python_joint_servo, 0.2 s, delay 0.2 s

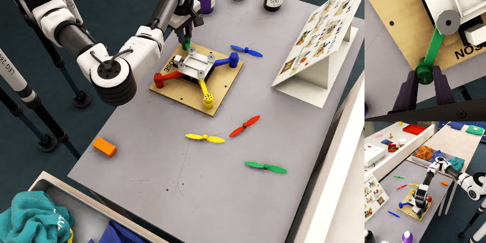R joints 28 89 -90 128 90 -90 114, 545 223 62, 0 0 -100, -25 -97 0, 24. Torso joints 538. Base. Camera 965 -440 896, -29 40 -87, 87 48 -7
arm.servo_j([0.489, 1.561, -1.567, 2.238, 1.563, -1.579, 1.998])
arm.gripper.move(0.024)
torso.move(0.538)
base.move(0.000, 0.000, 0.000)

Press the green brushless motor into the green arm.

arm.servo_j([0.492, 1.560, -1.564, 2.242, 1.563, -1.581, 1.998])
arm.gripper.move(0.036)
